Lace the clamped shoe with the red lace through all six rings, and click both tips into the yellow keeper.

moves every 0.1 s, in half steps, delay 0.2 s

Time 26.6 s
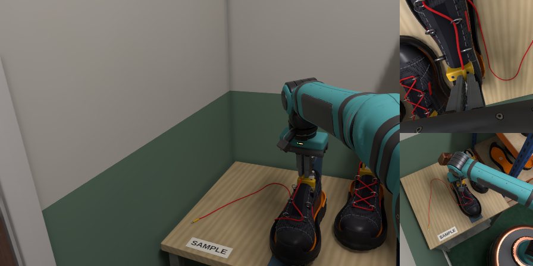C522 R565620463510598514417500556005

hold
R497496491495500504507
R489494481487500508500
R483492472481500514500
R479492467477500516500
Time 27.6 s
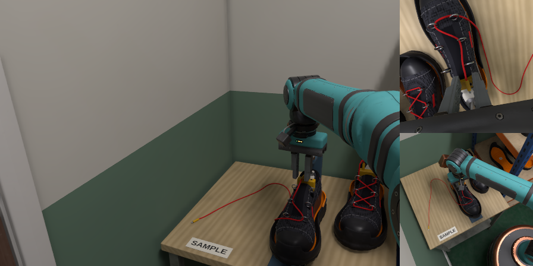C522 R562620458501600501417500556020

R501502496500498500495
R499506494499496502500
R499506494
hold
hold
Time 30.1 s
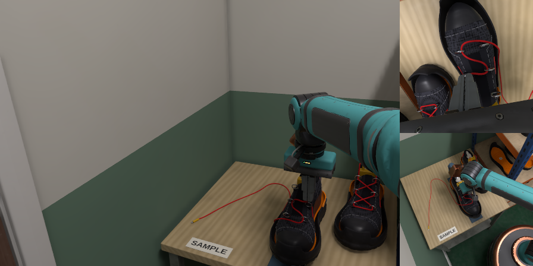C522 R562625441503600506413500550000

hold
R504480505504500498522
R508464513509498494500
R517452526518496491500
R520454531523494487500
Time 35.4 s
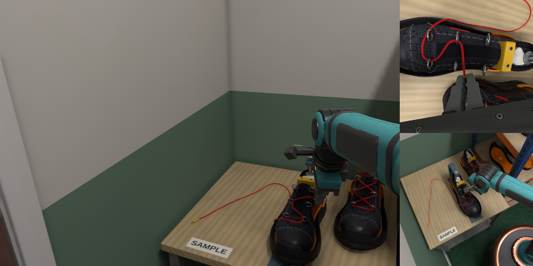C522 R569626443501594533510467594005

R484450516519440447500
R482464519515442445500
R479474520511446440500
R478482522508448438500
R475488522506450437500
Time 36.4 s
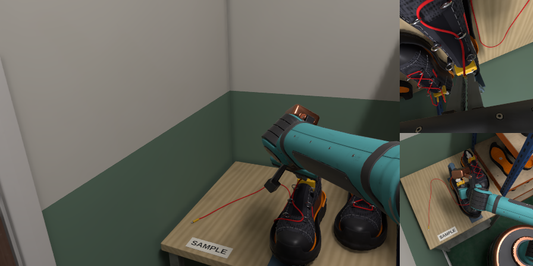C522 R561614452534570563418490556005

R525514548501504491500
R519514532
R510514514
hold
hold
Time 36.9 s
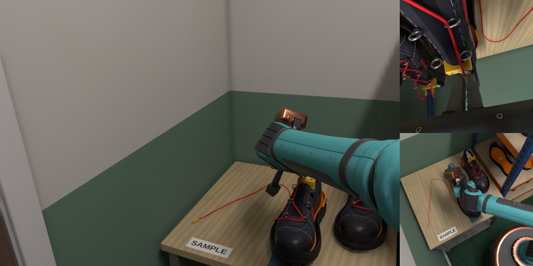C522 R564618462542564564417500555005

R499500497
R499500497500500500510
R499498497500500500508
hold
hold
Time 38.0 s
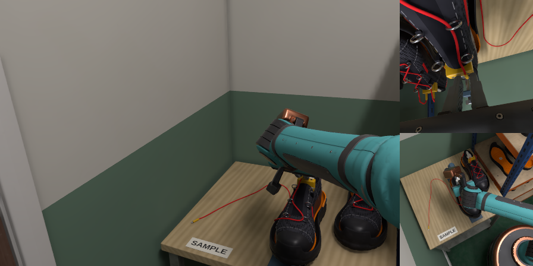C522 R564619462539572558417500556015

R488500482432498548500
R488498482437498544500
R491498484445500538500
R493496488463500526500
hold
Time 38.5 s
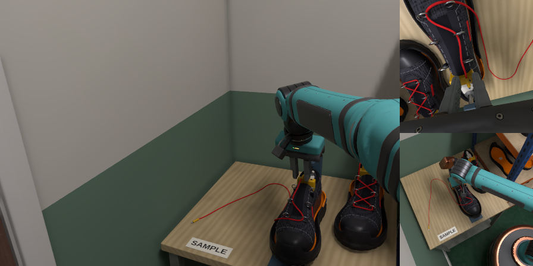C522 R562620459511598516417500555020

hold
hold
hold
hold
R501498498
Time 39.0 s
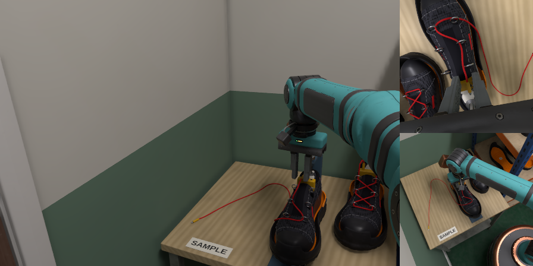C522 R561620458500600500417500555020

R501500498500500500495
R501504498
R501508498498500499500
R501508498
hold
hold
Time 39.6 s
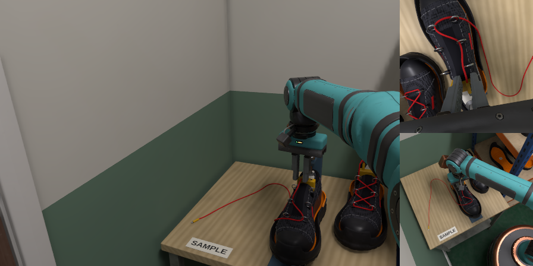C522 R561621458500600500417500555015

R501498498500500500485
hold
hold
hold
R501496496
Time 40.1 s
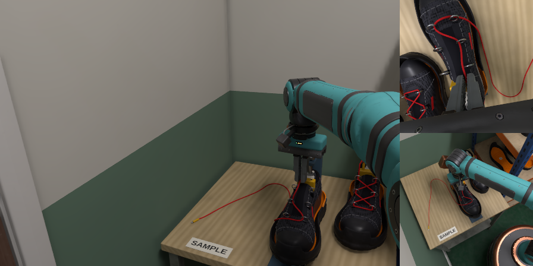C522 R561621458500600499417501555005

R497486486501500498500
R495478472503498499500
R492480444505496496500
R493492421508492496500
R496508416508492496500
R502518429508492496500
R509528455
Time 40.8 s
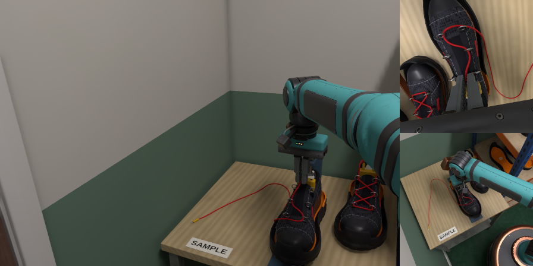C522 R560619451502600502416501554005

R513532477504496498500
R511524491
hold
R502500497
hold
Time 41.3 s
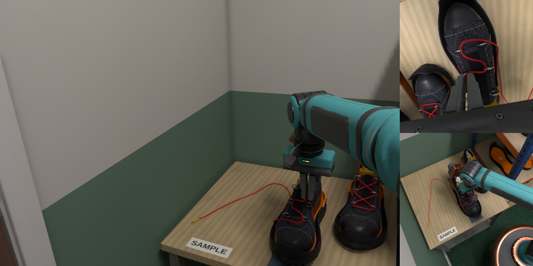C522 R562625442504600506414501550005

hold
R505498503504496498500
R510500509508490496500
R514500512513482495500
R515500513517476492500
R514498512516472494500
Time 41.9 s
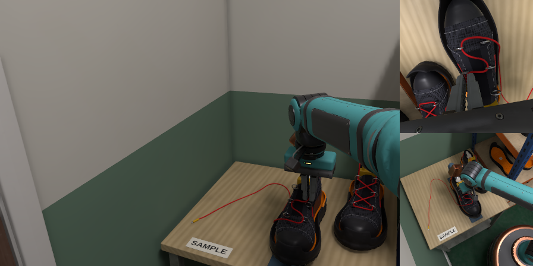C522 R563626443505600508412501547005

R513496513511470495500
R512496515504472498500
R509498516500476500500
R506498509
R503498502499492502500
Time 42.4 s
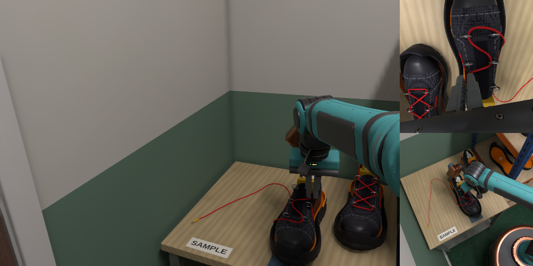C522 R566626446506598517404501529005

R501496498
R501496498500500500510
R501496498500500500507
hold
hold
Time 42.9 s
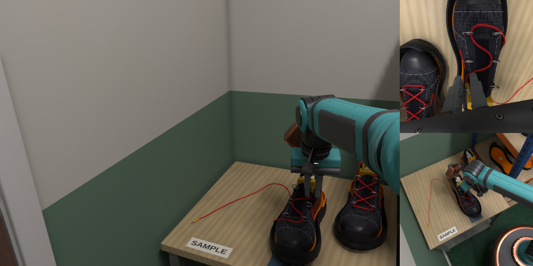C522 R566626447504599517403500524015

hold
R499486494
R498476492
R495468489
R497466491503504499500
R503472507512518496500
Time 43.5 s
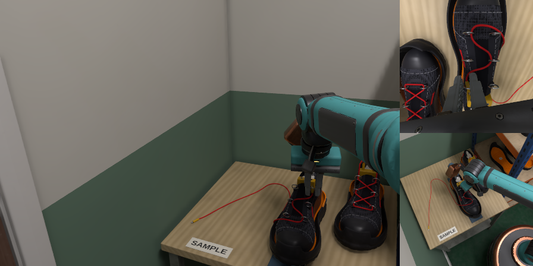C522 R566624447504599516403500524012

R510478524523532491503
R514490533527538489500
R514498533524536490500
R510500521516524494500
R505500511
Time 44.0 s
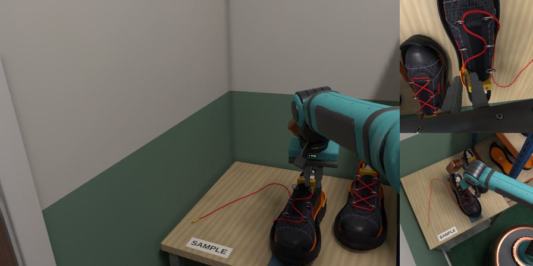C522 R567620450512596526408501540015

R502498501
hold
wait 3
R501508498507494512500
R502518501512490522500
R503522502512490522500
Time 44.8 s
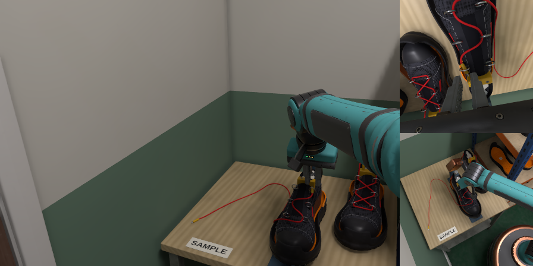C522 R568620452516594530412500547015

R502518504
R501512503504498505500
hold
hold
R499496497502500501485
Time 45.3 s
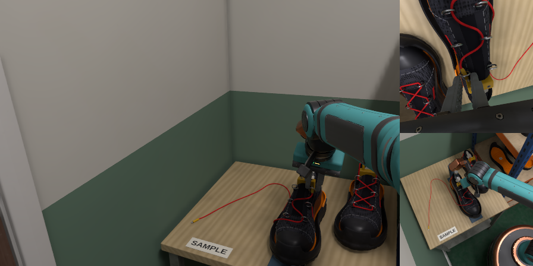C522 R568624453504593536410488542015

hold
hold
hold
R496496499503500499500
R497492501509500497500
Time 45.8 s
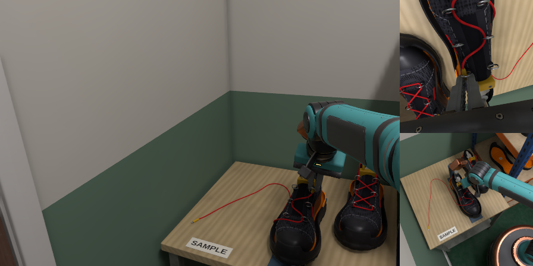C522 R569624453504593536410487542005

R497486501519502493500
R498482503526504491500
R502484504525504488500
R506482506512504486500
R508480510495502489500
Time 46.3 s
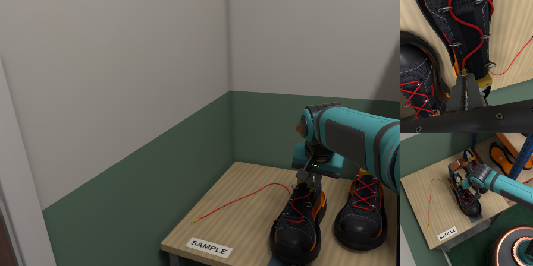C522 R568623454507590544410487542005

R505480518476494493500
R502482526462482499500
R499488533453468502500
R497492537452460504500
R497500527463466504500
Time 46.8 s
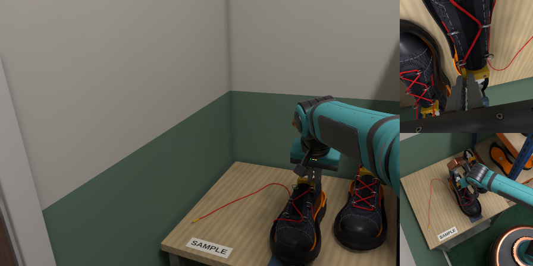C522 R569620457513591540409495540005

R497506512479478503500
hold
R499502494
hold
R499498497499500502510
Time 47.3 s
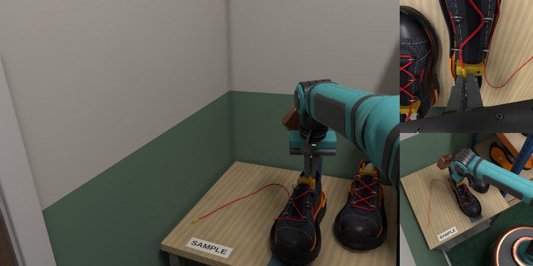C522 R569620462505598518402501521005

R501498498499500502508
hold
hold
R499496497504500498500
R499496494518500495500
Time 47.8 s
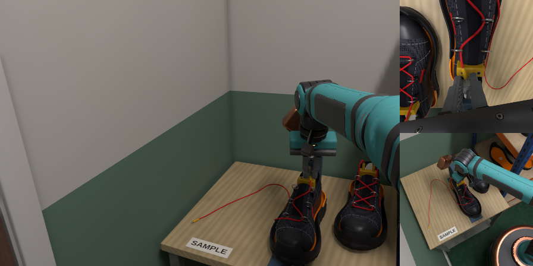C522 R569621462504598518402500521013

R499494494534500492500
R499492490550500490500
R499490490561500488500
R499490490565500486500
R499488490565500486500
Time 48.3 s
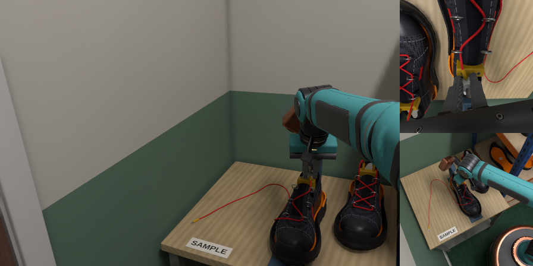C522 R569620462508594533402501521013

R498488492559500487500
R498488492553498490500
R497490493535498495500
hold
hold
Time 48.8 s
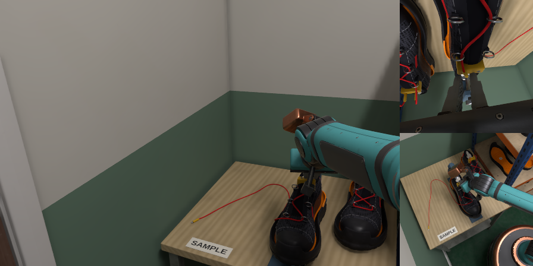C522 R569619460516570570402501521013

hold
hold
R499504494
R499508494
hold
hold
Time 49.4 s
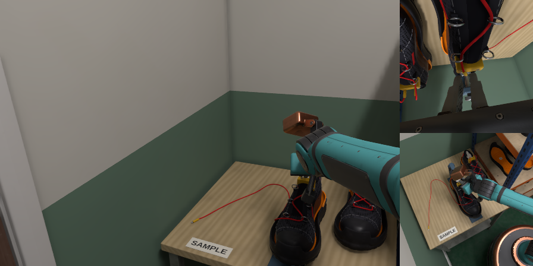C522 R568618460516564575402500521013

R499498497501498498500
R499498497501498498487
hold
R499498497500500500500
hold
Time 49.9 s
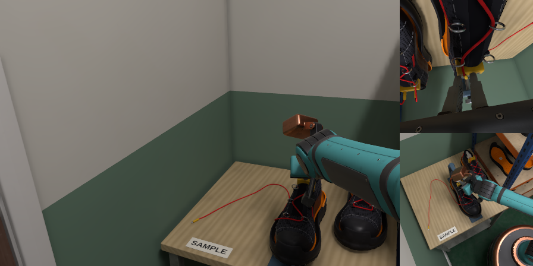C522 R568619459516564575402500520007

R499494497
R501476496
R500452493499498497500
R502428487497492491500
R504412483493482478500
R507390476486466457500
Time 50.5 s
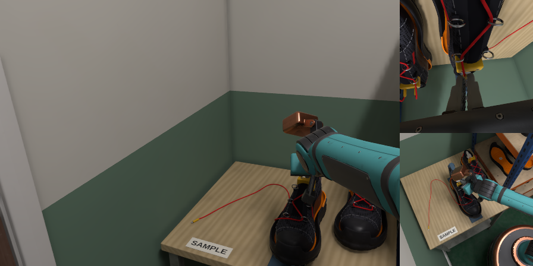C522 R568616459516564575402501520005

R511372469481450439500
R511358462477440427500
R512352460475434423500
R511350462473432422500
R512348465472432423500
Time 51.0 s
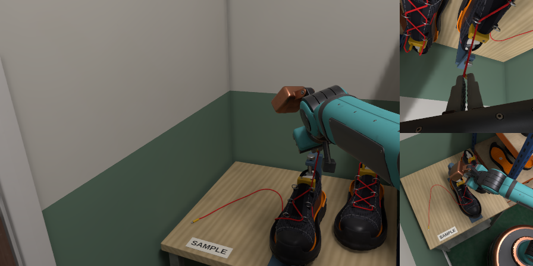C522 R570594454517567572406533492005

R511352466473434426500
R510360468475438430500
R509384472479450442500
R507416478482460454500
R510472482484466463500
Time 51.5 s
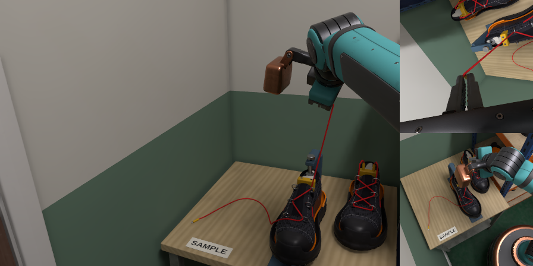C522 R572563447521570568451568445005

R514526483482462462500
R520580477477452451500
R525610473473440441500
R524628475468432433500
R517632482465428431500
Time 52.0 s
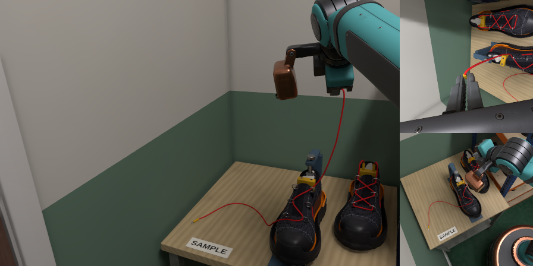C522 R574559443524572565494568427005

R500632500463426429500
R483628518462426431500
R468620534464428435500
R461612544467434442500
R459598543474450456500
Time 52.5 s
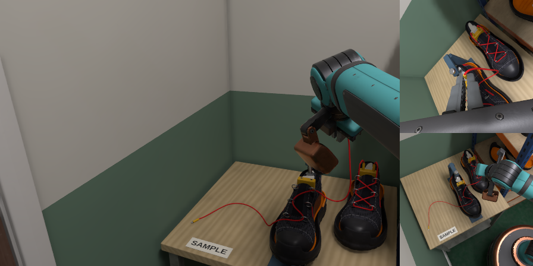C522 R577586442528574561562535429005

R465582534483468472500
R470566526490484486500
R476552518
R484534509
hold
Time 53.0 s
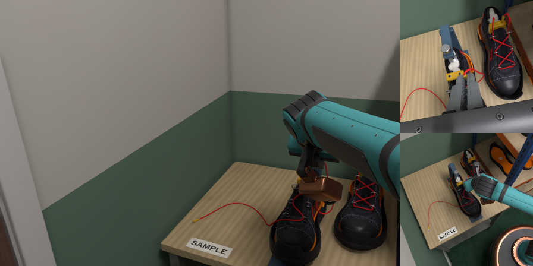C522 R569607450531576557588500453005

R498502499
hold
hold
hold
hold
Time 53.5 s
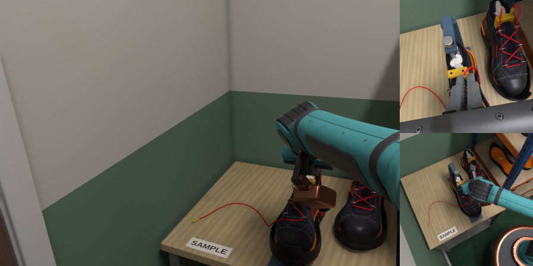C522 R567612452530576557588499453005

hold
hold
hold
hold
hold
